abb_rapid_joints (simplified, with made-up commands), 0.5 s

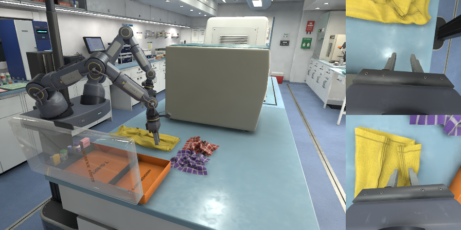R joints -20 74 -1 65 -32 43 24, 601 12 33, 17 0 -99, 30 -95 5, 29. L joints 29 27 3 113 0 40 -117, 376 289 121, 0 -37 -93, -100 0 0, 39. Torso joints 595. Base. Camera 1073 -946 579, -35 87 -34, 93 38 2
T_ROB_R: MoveAbsJ [-19.6,73.8,-0.8,65.1,-32.2,42.7,24.4], v10, fine, tool0;
T_ROB_R: g_MoveTo 28.7;
T_ROB_L: MoveAbsJ [29.3,26.9,3.2,113.5,0.3,40.4,-117.0], v10, fine, tool0;
T_ROB_L: g_MoveTo 39.1;
Set_torso [595.4];
Set_base [0.0,0.0,0.0];

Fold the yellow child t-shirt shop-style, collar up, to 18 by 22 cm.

T_ROB_R: MoveAbsJ [-19.2,76.1,-0.9,62.8,-32.2,42.5,24.0], v30, fine, tool0;
T_ROB_R: g_MoveTo 20.7;
Set_base [0.1,0.0,0.0];
